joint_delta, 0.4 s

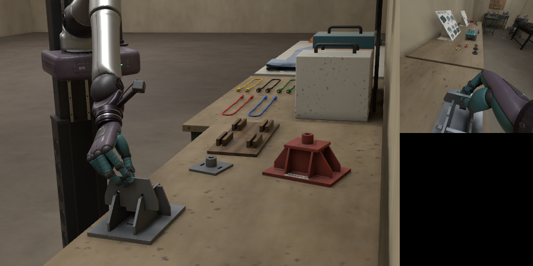R joints 3 74 -14 59 53 2 9, 816 -117 115, 41 31 -85, 62 -78 1, 1, tips 15 36 124, 23 51 126, 6 52 125, -10 43 56, -22 42 51. Torso joints 851. Base. Camera 1930 -482 521, -87 42 -26, 44 90 -2

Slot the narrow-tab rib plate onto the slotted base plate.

R508512514493495490495499t505519493i498489495m499494497r500500500l500500500 B500500500
